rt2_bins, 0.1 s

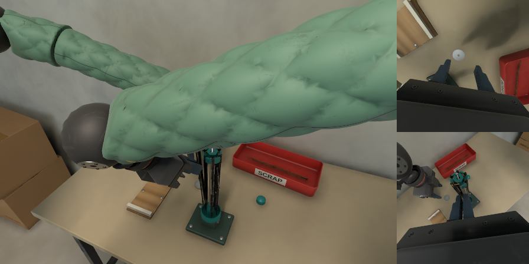R 557 76 990, 67 -25 -70, -35 -94 0, 4. L 714 161 828, 0 -6 -100, 87 -49 2, 56. Camera 295 -122 1322, 65 46 -60, 57 -82 -2

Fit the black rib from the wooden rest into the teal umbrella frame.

0 128 128 128 128 128 128 254 125 128 121 129 128 128 125
